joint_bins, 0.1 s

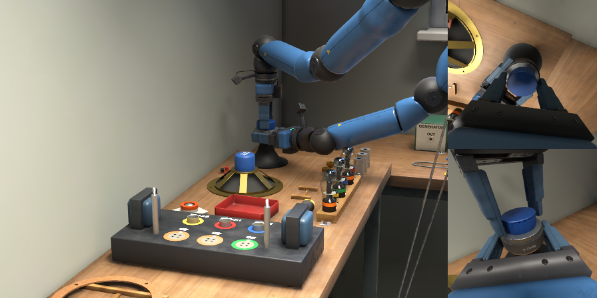R joints -37 25 46 -110 -36 -63, 682 82 88, 99 6 -8, 6 -100 0, 78. L joints -13 48 49 0 -98 -129, 680 82 126, 0 0 -100, 62 -78 0, 63. Torso joints 736. Base. Camera -916 1571 643, 74 -62 -26, -64 -77 -2

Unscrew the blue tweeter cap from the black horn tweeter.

128 128 128 128 128 128 183 128 128 127 128 128 128 132 128 128 128 128
